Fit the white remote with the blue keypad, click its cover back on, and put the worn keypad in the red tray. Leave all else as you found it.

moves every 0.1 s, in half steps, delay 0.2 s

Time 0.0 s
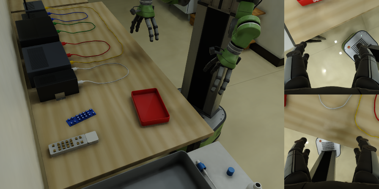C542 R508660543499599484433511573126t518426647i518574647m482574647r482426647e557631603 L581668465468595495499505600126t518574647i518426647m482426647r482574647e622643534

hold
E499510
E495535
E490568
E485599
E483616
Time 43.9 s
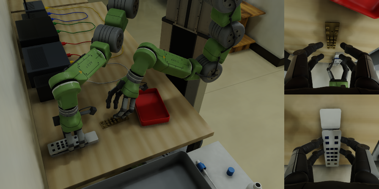C542 R445688395497600498545500411039t519474645i518528646m482528646r482473645e472626469 L481682428457587475551500414044t519530646i518470646m482471646r482530646e574656470

Ri501448467m501449469r502550471
Ri501448467m501449469r502550471
R501500504500502500500i501448468m501449469r502550472
R502500506i501448468m502449469r502550472
R501502504i501448468m502449469r502550472
Ri501448467m502449469r502550471
R501502502i501448467m502449469r502550471
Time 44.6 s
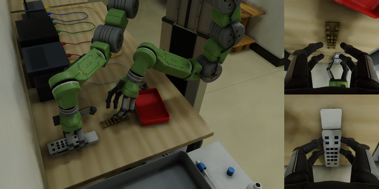C542 R445689395497600498544500410039t519474645i518528646m482528646r482473645e472626470 L481682428457587475551500414044t519530646i518470646m482471646r482530646e574656470

Ri501448468m502449469r502550472
R502502503i502448468m502449469r502550472
Ri502448468m502449469r502550472
R500502503i502448467m502449469r502550471
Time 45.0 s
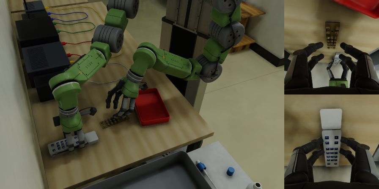C542 R445689395497600498544500410039t519474645i518528646m482528646r482473645e472626470 L481682428457587475551500414044t519530646i518470646m482471646r482530646e574656470

R500504503i502448467m502449469r502550471
R501504502i502448468m502449469r502550472
R501504502i502448468m502449469r502550472
R501504502i502448468m502449469r502550472
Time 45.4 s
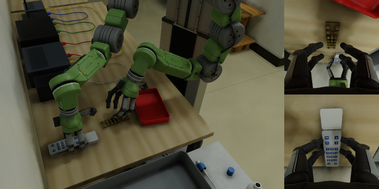C542 R445690395497600498544500410039t519474645i518528646m482528646r482473645e472626470 L481682428457587475551500414044t519530646i518470646m482471646r482530646e574656470

Ri502448467m502449469r502550471
Ri502448467m502449469r502550471
Ri502448468m502449469r502550472
Ri502448468m502449469r502550472
Ri502448468m502449469r502550472
Rt500519493i501470488m501470489r501528490
Rt500499500i500499500m500499500r500501500
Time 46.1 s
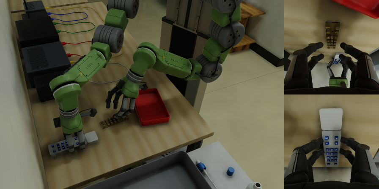C542 R445691395497600498544500410039t519474645i518528646m482528646r482473645e472626470 L481682428457587475551500414044t519530646i518470646m482471646r482530646e574656470

Ri500501500m500501500r500499500
Rt500499500i500501500m500501500
Rt500499500i500501500m500501500r500499500
Rt500498500i500502500m500502500r500499500
Rt500498500i500502500r500498500
hold
R498496501m500501500r500498500
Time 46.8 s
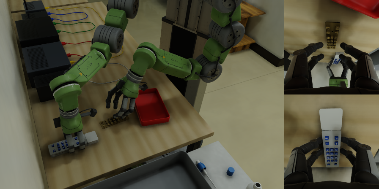C542 R445691395497600498544500410045t519470645i518531646m482531646r482470646e472626470 L481682428457587475551500414044t519530646i518470646m482471646r482530646e574656470

R494492499t500499500i500501500m500501500r500498500
R489488495502500499500t500498501r500498501
R486486495500500497500m500501500
R485486493500500497500
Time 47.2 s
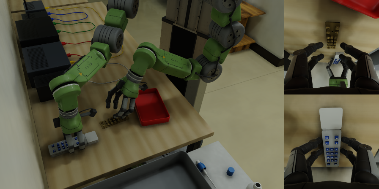C542 R445691395497600498544500410048t519468645i518533646m482532646r482468646e472626469 L481682428457587475551500414044t519530646i518470646m482471646r482530646e574656470

R484486495502500496500i500501501
R486486495
R493490497m500501501
R497496500
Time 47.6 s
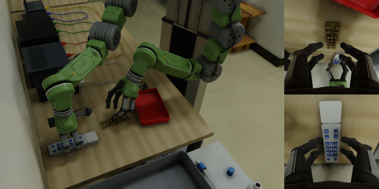C542 R442688393499600500544500410051t519467646i518533646m482533646r482466647e469621466 L481682428457587475551500414044t519530646i518470646m482471646r482530646e574656470

R498496501500500500500
hold
hold
Rt500504501i500494500m500494500r500505500
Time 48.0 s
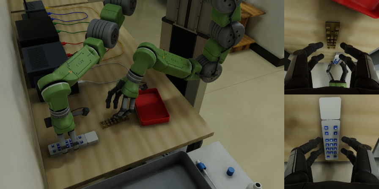C542 R440687393500600500544500410052t519467646i518534647m482534647r482466647e468618465 L481682428457587475551500414044t519530646i518470646m482471646r482530646e574656470

hold
Rt500505500i500494500m500494500r500505500
Rt500502499i500498499m500497499
Rt500511497i500485496m500485496r500516496
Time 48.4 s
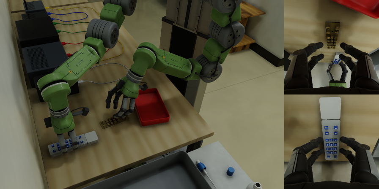C542 R440687393500600500544500410043t519470647i518530647m482530647r482470647e468618465 L481682428457587475551500414044t519530646i518470646m482471646r482530646e574656470

Rt500502500i500498500m500498500r500503500
Rt500507498i500489497m500489497r500511497
Rt500497501i500505501m500505501r500495501
R502500503i500504501r500495501
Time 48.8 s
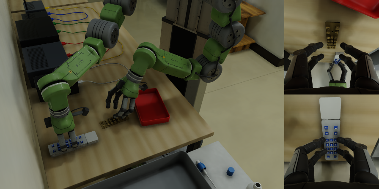C542 R440687393500600500544500410029t519477646i518522645m482522645r482479646e468618465 L481682428457587475551500414044t519530646i518470646m482471646r482530646e574656470

R502502503i500506502m500506502
R500508503
R500512503
R500514503
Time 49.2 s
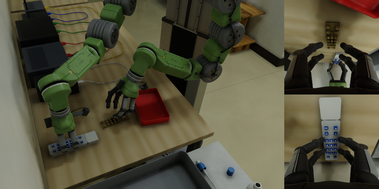C542 R440688393500600500544500410034t519475646i518524646m482524646r482476646e468618465 L481682428457587475551500414044t519530646i518470646m482471646r482530646e574656470

R501520504
R502526506i500502501m500501500r500500501
R502532506
R502536506
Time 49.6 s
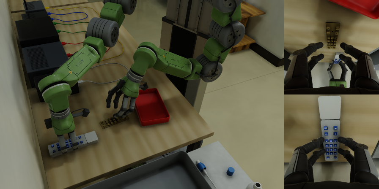C542 R440688392499600499544500410034t519474646i518524646m482525646r482474646e468617464 L481681428457587474551500414044t519530646i518470646m482471646r482530646e574656470

R500536507t500503499i500497500m500495499r500504500
R500536507t500506499i500493499m500491498r500508499
hold
R500532507t500506499i500492499m500491498r500509499
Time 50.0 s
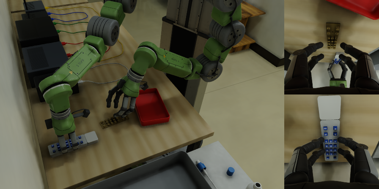C542 R440689392499600499544500410033t519474646i518524645m482525646r482473645e468616463 L481681428457587474551500414044t519530646i518470646m482471646r482530646e574656470

R500524507t500507499i500491499m500490498r500511499
R500514507t500507498i500490498m500490497r500512498
R500502507t500507498i500489497m500489497r500514497
R500496507t500505499i500493498m500492498r500510498
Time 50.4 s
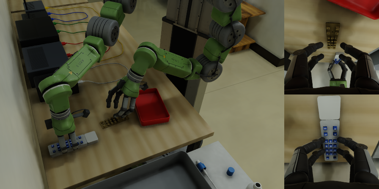C542 R440689392499600500544500410030t519476645i518523645m482522646r482473645e468616463 L481681428457587474551500414044t519530646i518470646m482471646r482530646e574656470

R500494507t500501500i500498500m500498499r500504500
R502492506t500499500i500499500m500499499r500503500
Rt500494501i500505501m500505501r500497501
Rt500489501i500512501m500512501r500491501
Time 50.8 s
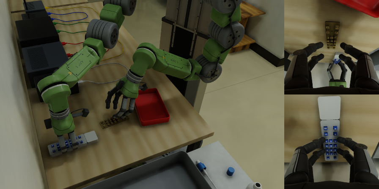C542 R440688393500600500544500410030t519477646i518522646m482522646r482474646e468618465 L481682427457587475551500414044t519530646i518470646m482471646r482530646e574656470

Rt500489501i500514501m500514501r500489501
Ri500510500m500510500r500492500
hold
hold
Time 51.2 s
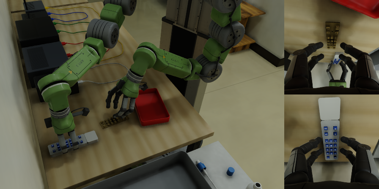C542 R440688393500600500544500410052t519466647i518533647m482534647r482466647e468618465 L481682428457587475551500414044t519530646i518470646m482471646r482530646e574656470

hold
R501502502
R501508502
R502512503
R501514504
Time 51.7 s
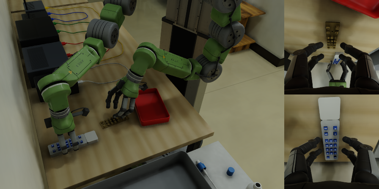C542 R440688393500600500544500410056t519464647i518536647m482537647r482464647e468618465 L481682428457587475551500414044t519530646i518470646m482471646r482530646e574656470

R501510504
R500504503
hold
hold
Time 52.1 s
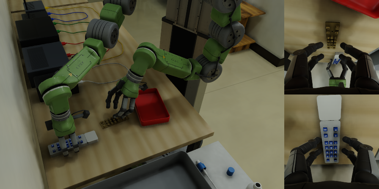C542 R440691393500600500544500410056t519464647i518537647m482537647r482464647e468618465 L481682428457587475551500414044t519530646i518470646m482471646r482530646e574656470

Rt500505500i500495500m500495500r500505500
hold
Rt500505500i500495500m500495500r500505500
Rt500504500i500495500m500495500r500505500
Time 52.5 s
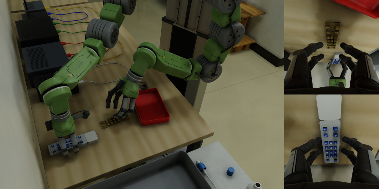C542 R440691393500600500544500410052t519467647i518534647m482535647r482466647e468618464 L481682428457587475551500414044t519530646i518470646m482471646r482530646e574656470

Rt500510498i500486497m500486497r500514497
Rt500522493i500471490m500470490r500529490
R501496502t500515495i500480494m500480494r500520494
R501490502t500507498i500491498m500491498r500509498
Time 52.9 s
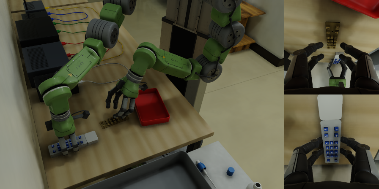C542 R440691393500600500544500410042t519471647i518529646m482530647r482471646e468618465 L481682428457587475551500414044t519530646i518470646m482471646r482530646e574656470

R502488503t500505499i500493499m500493499r500507499
Ri500493499m500493499r500506499
Rt500507498i500491498m500491498r500508498
R500498503
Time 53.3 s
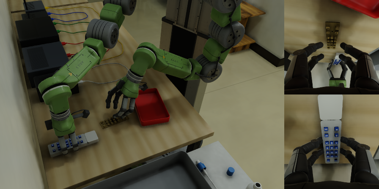C542 R440690393500600500544500410042t519472646i518529646m482529646r482472646e468618465 L481682428457587475551500414044t519530646i518470646m482471646r482530646e574656470

hold
Ri500490498
Rm500490497r500509498
R501502502i500489497m500489497
R501504502
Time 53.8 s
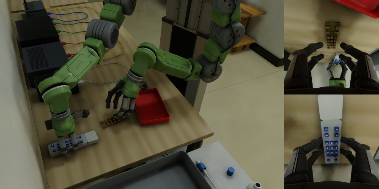C542 R440690393500600500544500410042t519472646i518529646m482529646r482472646e468618465 L481682428457587475551500414044t519530646i518470646m482471646r482530646e574656470

R501504504t500508498i500488497r500510497
Rt500504499i500494499m500494499r500505499
Rt500501500i500501500m500500501r500501500
R501498502t500499500m500501500r500499500
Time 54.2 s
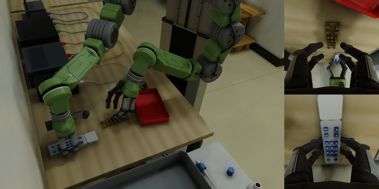C542 R440691393500600500544500410041t519471646i518529646m482529646r482472646e468618464 L481682428457587475551500414044t519530646i518470646m482471646r482530646e574656470

Rt500498500i500502500m500502500r500499500
Rt500498500i500502500m500502499r500498500
Rt500497500i500503500m500503500r500497500
Rt500495500i500504500m500504500r500495500
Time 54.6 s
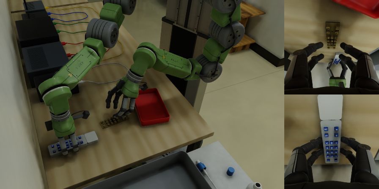C542 R440691393500600500544500410046t519469646i518531646m482531647r482470646e468618464 L481682428457587475551500414044t519530646i518470646m482471646r482530646e574656470

Ri500504500
hold
hold
R501496504m500501500
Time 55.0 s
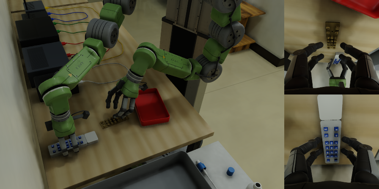C542 R440691393500600500544500410055t519465646i518535646m482535646r482465646e468618464 L481682428457587475551500414044t519530646i518470646m482471646r482530646e574656470

R501490504r500499500
R501482504
R501472502
R501466502498498501500t500494500i500506500m500506500r500494500
R501462504497496502500t500493500i500507500m500508500r500493500
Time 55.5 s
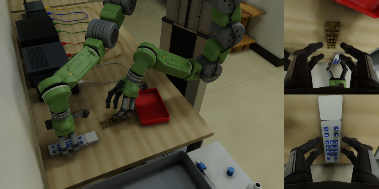C542 R440690393500600500544500410055t519464646i518536646m482535646r482465646e468618465 L481682428457587475551500414044t519530646i518470646m482471646r482530646e574656470

R499456508489486505500
R495446511475472513500m500503500
R495438516464460521500
R495434521460454527500
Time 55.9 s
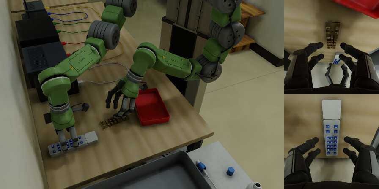C542 R440683393499600498546499411066t519459646i518541646m482541646r482459646e469622468 L481682428457587475551500414044t519530646i518470646m482471646r482530646e574656470

R494430519460452534500
R495430516461454538500
R493434515463458541500 L500500500
R493440515468462541500
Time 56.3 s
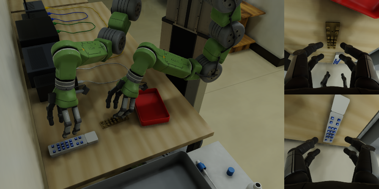C542 R439668395486593467574487434069t519457646i518542646m482543646r482458646e474637483 L481682428457587475551500414044t519530646i518470646m482471646r482530646e574656470

R495454511475470533500
R496472505484484519500
R500488503493494507500
hold
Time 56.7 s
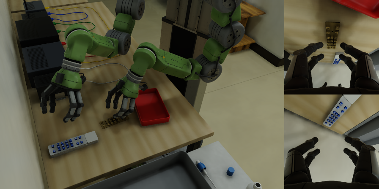C542 R437656397475577442591498458069t519457646i518542646m482543646r482458646e479645496 L481682428457587475551500414044t519530646i518470646m482471646r482530646e574656470

hold
hold
hold
L494500499
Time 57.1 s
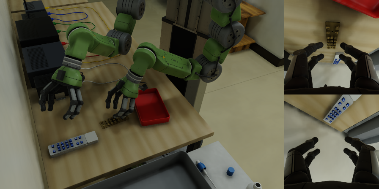C542 R437654397474575439592499461069t519457646i518542646m482543646r482458646e479646497 L481682428457587475551500414044t519530646i518470646m482471646r482530646e574656470

L489504495
L482514488498502501500
R500500500 L478522486
L483528490
L490528497
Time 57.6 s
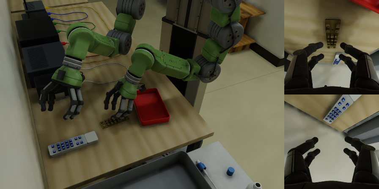C542 R437654397474575439592499461069t519457646i518542646m482543646r482458646e479646497 L478683426457587475551500414044t519530646i518470646m482471646r482530646e572657470

L498524501
L501516502
hold
hold
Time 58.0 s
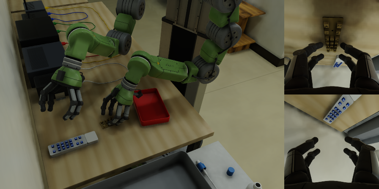C542 R437654397474575439592499461069t519457646i518542646m482543646r482458646e479646497 L476689425457587475551500414044t519530646i518470646m482471646r482530646e571657469

hold
Lt500495500i500505500m500505500r500495500
Lt500489500i500511500m500510500r500490500
Lt500497499i500505499m500504499r500495499
Lt500494499i500510498m500510498r500490498
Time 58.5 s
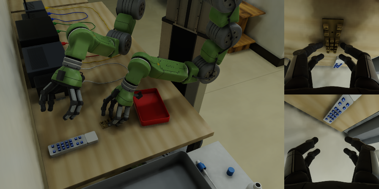C542 R437654397474575439592499461069t519457646i518542646m482543646r482458646e479646497 L476690425457586475551500414042t519528646i518471646m482471646r482529646e571657469

Lt500494498i500509498m500508498r500491498
Lt500496499i500504499m500504499r500496499
Lt500496499i500504499
L501496502
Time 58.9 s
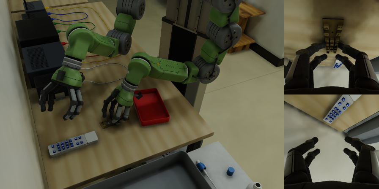C542 R437654397474575439592499461069t519457646i518542646m482543646r482458646e479646497 L476690425457587475551500414029t519523646i518478646m482482645r482518645e571657469

L501488502
L501480502
L501470502
L501460502
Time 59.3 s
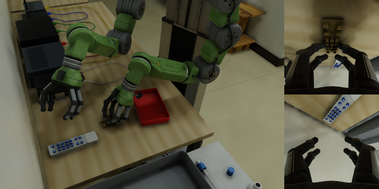C542 R437654397474575439592499461069t519457646i518542646m482543646r482458646e479646497 L476690425457587474551500414029t519522646i518477646m482483644r482517645e571657469

L501462502
L498474501
L500488500
hold
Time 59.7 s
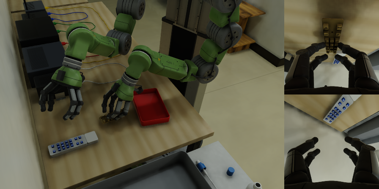C542 R437654397474575439592499461069t519457646i518542646m482543646r482458646e479646497 L476683425457586474551500414029t519522646i518477646m482482644r482517645e569656469

hold
hold
L518490512502492499500
L537482520503482498500
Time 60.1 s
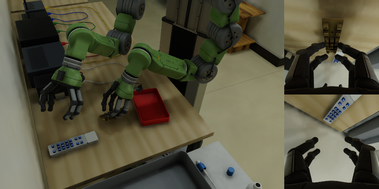C542 R437654397474575439592499461069t519457646i518542646m482543646r482458646e479646497 L476681425457586474551500414029t519522646i518477646m482482644r482517645e569656468

L563486533503466498500
L583494543502454496500t500496499i500506499m500501500r500499500
L596498551502448496500t500495499i500508499m500503500r500497500
L598500550500446497500t500494498i500509498m500504499r500496499
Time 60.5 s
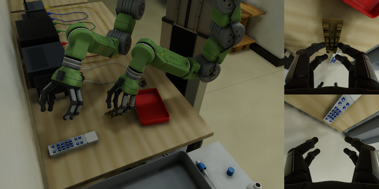C542 R437654397474575439592499461069t519457646i518542646m482543646r482458646e479646497 L483678428461587471561501421029t519522646i518477646m482482644r482517645e574655470

L597502548497446500500t500493498i500510497m500505499r500495499
L592502545496450501500t500492497i500512496m500505498r500495498
L569500534497462502500
L544500520498476501500t500489497i500514496m500504499r500496499
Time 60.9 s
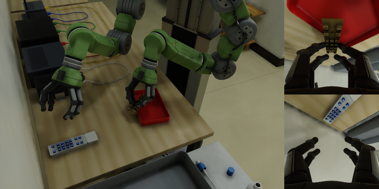C542 R437654397474575439592499461069t519457646i518542646m482543646r482458646e479646497 L501678437474588460584500445029t519522646i518478647m482485644r482514644e590651470

L521500512500488500500
Lt500493498i500510497m500498501r500502501
Lt500496499i500507498m500494502r500506502
hold
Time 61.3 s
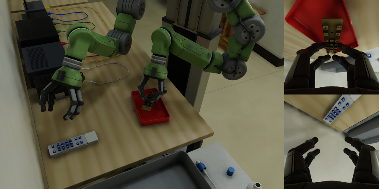C542 R437654397474575439592499461069t519457646i518542646m482543646r482458646e479646497 L514678443483587453594501467028t519521646i518478646m482491642r482509643e597648466

Lm500496502
L498506501
L497516502
L497526502
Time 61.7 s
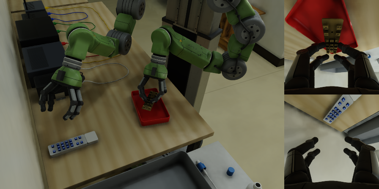C542 R437654397474575439592499461069t519457646i518542646m482543646r482458646e479646497 L514678443484587453595500467029t519522646i518477647m482485644r482514644e597648466

L500536503
L501538502
L501534502
L501522502
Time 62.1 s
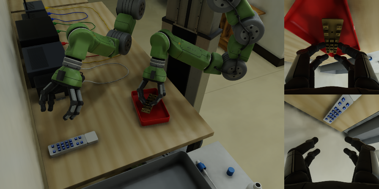C542 R437654397474575439592499461069t519457646i518542646m482543646r482458646e479646497 L514684443484587453595500467029t519522646i518477647m482484645r482515645e598649465

L501512502t500496499i500505499
Lt500499500i500502500
Lt500501500i500499500m500499500
Lt500501500i500498500m500498500r500502500
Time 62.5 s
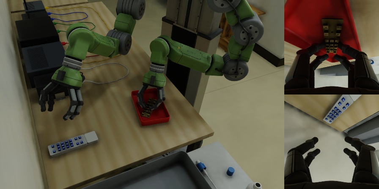C542 R437654397474575439592499461069t519457646i518542646m482543646r482458646e479646497 L514689443484587453595500467029t519522646i518478646m482484645r482515645e599649465

Lt500502500i500498500m500497500r500503500
Lt500503500i500497500m500497500r500503500
Lt500506500i500493500m500492501r500508501
Lt500509500i500490500m500489501r500511501
Lt500509500i500490500r500511501
L501500502497498500500t500507500i500492500m500494500r500507501
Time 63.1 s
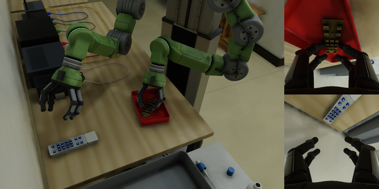C542 R437654397474575439592499461069t519457646i518542646m482543646r482458646e479646497 L514689443484587453595500467035t518526646i518475646m482480645r482519645e599649465

Lr500504501
L498492501500500500500t500499500i500499501m500498501
L498482501i500503500m500502500r500498500e494504502
L500468503t500494499i500510499m500508498r500492498e491504501
